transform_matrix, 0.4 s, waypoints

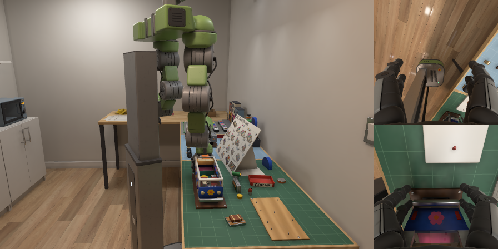R 234 37 839, -1 -2 -100, 93 -36 0, 98, tips 19 -57 146, 18 57 147, -18 58 147, -18 -58 146. L 68 549 1005, 0 -1 -100, 100 1 0, 126, tips 18 74 147, 18 -74 147, -18 -74 147, -18 74 147. Base. Camera -375 -1106 1407, 39 89 -24, 92 -40 0
right matrix: 0.363 0.932 -0.006 0.234 0.931 -0.363 -0.022 0.037 -0.022 0.002 -1.000 0.839; gripper: 0.098; thumb: 0.019 -0.057 0.146; index: 0.018 0.057 0.147; middle: -0.018 0.058 0.147; ring: -0.018 -0.058 0.146
left matrix: -0.013 1.000 0.002 0.068 1.000 0.013 -0.006 0.549 -0.006 0.002 -1.000 1.005; gripper: 0.126; thumb: 0.018 0.074 0.147; index: 0.018 -0.074 0.147; middle: -0.018 -0.074 0.147; ring: -0.018 0.074 0.147
base: 0.000 0.000 0.000

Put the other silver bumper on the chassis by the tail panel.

right matrix: 0.363 0.932 -0.006 0.234 0.931 -0.364 -0.021 0.036 -0.022 0.002 -1.000 0.838; gripper: 0.110; thumb: 0.019 -0.064 0.146; index: 0.018 0.065 0.147; middle: -0.018 0.055 0.149; ring: -0.018 -0.055 0.149
left matrix: -0.013 1.000 0.000 0.068 1.000 0.013 -0.005 0.549 -0.005 0.000 -1.000 1.005
